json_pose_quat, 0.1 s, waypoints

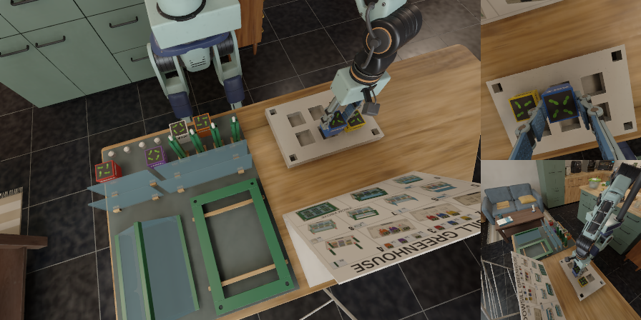R 490 319 101, 1 0 -100, 0 -100 0, 50. Base. Camera 749 -22 673, -37 7 -93, 30 95 -4
{"arm": {"position": [0.490, 0.319, 0.101], "rotation": [0.001, 1.000, -0.001, 0.003], "gripper": 0.050}, "base": [0.000, 0.000, 0.000]}

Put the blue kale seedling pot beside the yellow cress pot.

{"arm": {"position": [0.490, 0.318, 0.090], "rotation": [0.000, 1.000, 0.000, 0.000], "gripper": 0.040}}
